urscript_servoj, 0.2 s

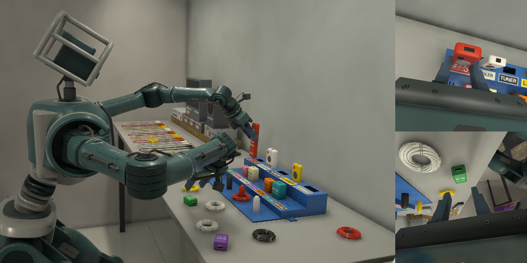R joints 86 70 -84 109 129 -75 110, 386 -205 67, -16 66 -74, -97 -24 0, 41. L joints 107 6 -100 56 -104 67 -124, 695 31 158, 65 2 -76, 3 -100 0, 35. Torso joints 244. Base. Camera 16 -1301 463, 32 93 -19, 95 -32 2
servoj([1.5039, 1.2269, -1.4682, 1.9047, 2.2487, -1.3129, 1.9271]) # right
rq_move(160) # right
servoj([1.8596, 0.0997, -1.7537, 0.9689, -1.8174, 1.1766, -2.1616]) # left
rq_move(174) # left
set_torso([0.244])
set_base([0.000, 0.000, 0.0000])

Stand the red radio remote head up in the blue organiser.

servoj([1.4754, 1.2555, -1.4716, 1.9200, 2.2672, -1.2722, 1.9191]) # right
servoj([1.8470, 0.1001, -1.7627, 0.9799, -1.8504, 1.1280, -2.1541]) # left
rq_move(254) # left
